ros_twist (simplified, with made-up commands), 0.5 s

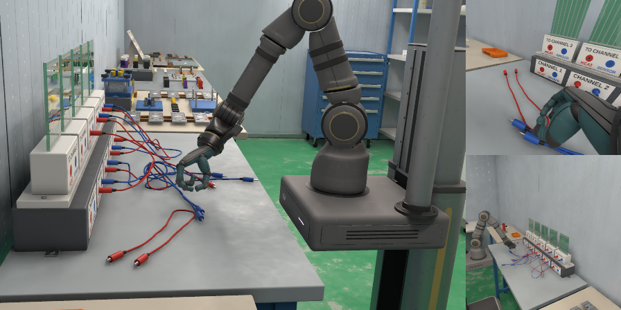R 404 32 48, -8 54 -84, 99 16 0, 0, tips 15 32 90, 16 47 92, 5 36 63. Base. Camera 504 1140 439, -16 -95 -26, -99 15 5

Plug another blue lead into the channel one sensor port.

twist: {linear: {x: -0.003, y: 0.013, z: -0.009}, angular: {x: 0.00, y: 0.00, z: 0.00}}
gripper: {position: 0.001}
thumb: {thumb_x: 0.000, thumb_y: 0.000, thumb_z: 0.000}
index: {index_x: 0.000, index_y: 0.000, index_z: 0.000}
middle: {middle_x: 0.000, middle_y: 0.000, middle_z: 0.000}
cmd_vel: {linear: {x: 0.000, y: 0.000}, angular: {z: 0.000}}
